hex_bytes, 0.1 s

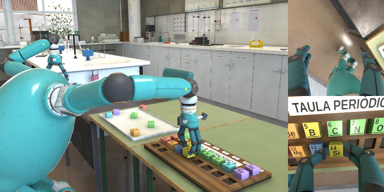R 160 440 979, 2 100 -2, 48 -3 -88, 29, tips 0 -23 145, 12 23 146, -12 23 146. L -549 273 1696, -1 100 0, 97 1 -25, 126, tips 0 75 145, 12 -74 147, -12 -74 147. Base. Camera 1251, -1 23 97, 100 2 0

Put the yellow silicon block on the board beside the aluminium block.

801800818800800800E2E800800800800800800800800800800800800800800800000800800800800800800800800800800800800
